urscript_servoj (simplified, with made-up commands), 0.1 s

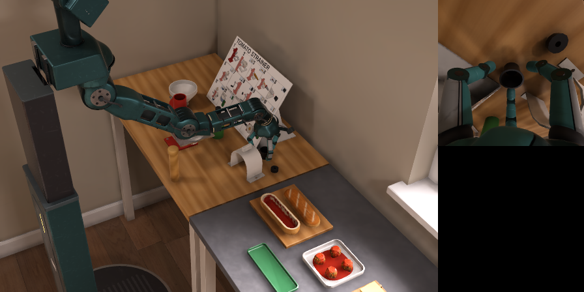R joints 9 47 49 15 -58 156, 678 -73 889, 0 0 -100, -98 -20 0, 64, tips 0 -40 153, 35 20 152, -35 20 152. Torso joints 704. Base. Camera -375 -1477 2335, 40 66 -63, 86 -52 0
servoj([0.1621, 0.8150, 0.8517, 0.2674, -1.0190, 2.7163])
rq_move(145)
set_thumb([0.000, -0.040, 0.153])
set_index([0.035, 0.020, 0.152])
set_middle([-0.035, 0.020, 0.152])
set_torso([0.704])
set_base([0.000, 0.000, 0.0000])

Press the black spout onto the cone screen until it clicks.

servoj([0.1623, 0.8170, 0.8115, 0.2746, -0.9801, 2.7031])
set_index([0.034, 0.020, 0.152])
